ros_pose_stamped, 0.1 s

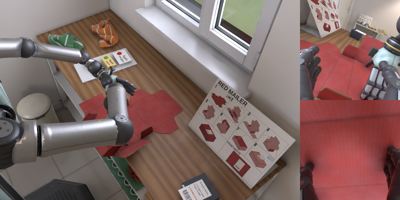R 492 -48 14, 2 1 -100, -1 100 1, 126, tips 0 -82 141, 23 78 144, 0 78 144, -23 77 144. L 598 56 132, 15 -98 -15, -94 -19 27, 119, tips 0 69 145, 23 -68 147, 0 -67 147, -23 -68 147. Base. Camera 177 -777 1176, 37 53 -76, 82 -58 0
right_pose: {position: {x: 0.4919, y: -0.0477, z: 0.0140}, orientation: {x: -0.006, y: 1.000, z: 0.006, w: 0.008}}
right_gripper: {position: 0.1261}
right_thumb: {thumb_x: 0.0000, thumb_y: -0.0817, thumb_z: 0.1412}
right_index: {index_x: 0.0230, index_y: 0.0780, index_z: 0.1438}
right_middle: {middle_x: 0.0000, middle_y: 0.0779, middle_z: 0.1441}
right_ring: {ring_x: -0.0230, ring_y: 0.0772, ring_z: 0.1443}
left_pose: {position: {x: 0.5982, y: 0.0561, z: 0.1316}, orientation: {x: 0.640, y: -0.410, z: 0.430, w: 0.488}}
left_gripper: {position: 0.1191}
left_thumb: {thumb_x: 0.0000, thumb_y: 0.0694, thumb_z: 0.1453}
left_index: {index_x: 0.0230, index_y: -0.0675, index_z: 0.1469}
left_middle: {middle_x: 0.0000, middle_y: -0.0674, middle_z: 0.1469}
left_ring: {ring_x: -0.0230, ring_y: -0.0676, ring_z: 0.1469}
base: {forward: 0.0000, left: 0.0000, turn_left: 0.000}

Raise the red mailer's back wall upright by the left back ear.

right_pose: {position: {x: 0.4848, y: -0.0496, z: 0.0007}, orientation: {x: -0.007, y: 1.000, z: 0.008, w: 0.001}}
right_thumb: {thumb_x: 0.0000, thumb_y: -0.0692, thumb_z: 0.1463}
right_index: {index_x: 0.0230, index_y: 0.0730, index_z: 0.1460}
right_middle: {middle_x: 0.0000, middle_y: 0.0728, middle_z: 0.1463}
right_ring: {ring_x: -0.0230, ring_y: 0.0723, ring_z: 0.1463}
left_pose: {position: {x: 0.5992, y: 0.0557, z: 0.1273}, orientation: {x: 0.640, y: -0.412, z: 0.429, w: 0.487}}
left_gripper: {position: 0.1190}
left_thumb: {thumb_x: 0.0000, thumb_y: 0.0689, thumb_z: 0.1453}
left_index: {index_x: 0.0230, index_y: -0.0667, index_z: 0.1470}
left_middle: {middle_x: 0.0000, middle_y: -0.0666, middle_z: 0.1469}
left_ring: {ring_x: -0.0230, ring_y: -0.0667, ring_z: 0.1469}
